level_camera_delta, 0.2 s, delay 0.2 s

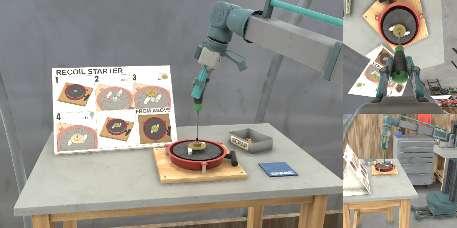R 84 243 1029, -29 95 12, -36 1 -93, 32. Camera 1341, 0 29 96, 100 -1 0

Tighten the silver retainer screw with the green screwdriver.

R499504500500635500468
